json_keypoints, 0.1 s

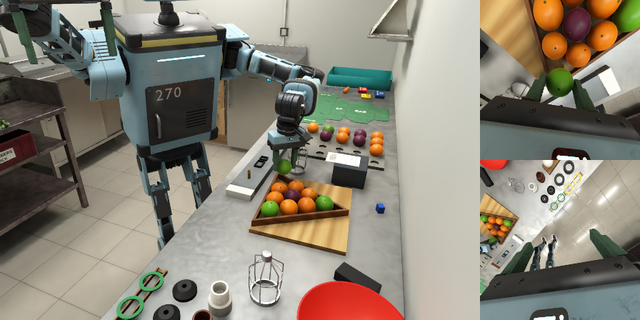R 529 -372 517, 9 0 -100, 0 -100 0, 110. L 460 179 100, -1 0 -100, -29 -96 1, 50. Base. Camera 1134 -448 608, -73 49 -47, 56 83 0
{"right": {"points": [518.3, -372.6, 636.8, 528.9, -307.4, 517.5, 529.1, -437.4, 517.2]}, "left": {"points": [460.8, 179.9, 220.1, 449.9, 146.0, 100.3, 470.4, 212.8, 99.9]}, "base": [0.0, 0.0, 0.000]}

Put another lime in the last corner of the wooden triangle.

{"right": {"points": [518.2, -372.6, 637.0, 528.8, -307.3, 517.6, 529.0, -437.3, 517.3]}, "left": {"points": [460.4, 180.1, 217.1, 450.9, 150.9, 97.3, 468.5, 208.4, 97.0]}, "base": [-0.1, -0.1, 0.000]}
